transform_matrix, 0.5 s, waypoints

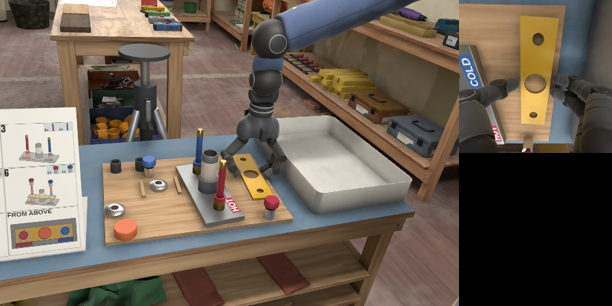R 746 -170 24, 0 1 -100, -41 -91 -1, 59, tips 0 -42 166, 15 40 168, -15 40 168. Camera 131 467 582, 65 -58 -50, -62 -78 9
matrix: 0.911 -0.412 0.004 0.746 -0.412 -0.911 0.006 -0.170 0.001 -0.008 -1.000 0.024; gripper: 0.059; thumb: 0.000 -0.042 0.166; index: 0.015 0.040 0.168; middle: -0.015 0.040 0.168

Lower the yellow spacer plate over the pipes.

matrix: 0.914 -0.405 0.002 0.746 -0.405 -0.914 0.008 -0.170 -0.002 -0.008 -1.000 0.019; gripper: 0.048; thumb: 0.000 -0.037 0.162; index: 0.015 0.033 0.160; middle: -0.015 0.034 0.161
